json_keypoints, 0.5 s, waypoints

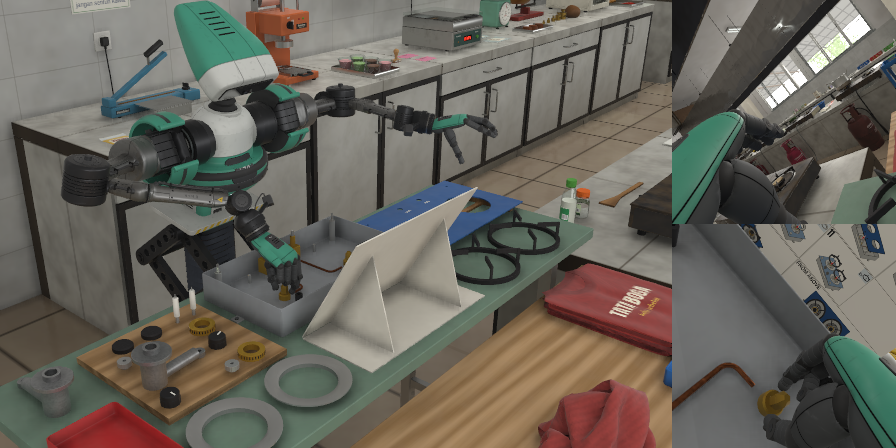R 478 -204 41, -1 -2 -100, 96 27 -1, 15, tips 15 26 124, 15 68 125, 6 43 74, -10 40 66, -22 39 60. L 556 495 223, 64 30 -71, -64 -30 -71, 96, tips 15 12 123, 21 -106 124, 4 -106 125, -13 -107 122, -28 -104 102. Base. Camera 1584 -1305 872, -60 70 -40, 76 65 0
{"right": {"points": [479.3, -202.1, 160.7, 461.7, -208.9, 40.9, 495.1, -199.6, 40.5], "thumb": [15.5, 25.9, 123.9], "index": [15.4, 68.0, 125.0], "middle": [6.0, 43.1, 74.0], "ring": [-9.9, 40.3, 66.0], "little": [-21.7, 39.2, 59.7]}, "left": {"points": [478.9, 458.5, 307.6, 519.0, 477.0, 181.9, 592.8, 512.3, 264.1], "thumb": [15.1, 12.0, 123.1], "index": [21.1, -105.7, 124.2], "middle": [4.0, -106.2, 125.3], "ring": [-12.5, -106.9, 121.5], "little": [-28.1, -104.4, 102.2]}, "base": [0.0, 0.0, 0.000]}

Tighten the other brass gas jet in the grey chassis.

{"right": {"points": [479.9, -203.0, 159.8, 471.3, -219.6, 40.0, 487.4, -188.9, 39.6], "thumb": [15.7, 26.2, 123.9], "index": [15.4, 68.5, 124.8], "middle": [6.0, 43.2, 74.3], "ring": [-9.9, 40.4, 66.1], "little": [-21.5, 39.2, 59.8]}, "left": {"points": [479.2, 459.0, 307.1, 519.2, 477.5, 181.3, 593.1, 512.8, 263.5]}}
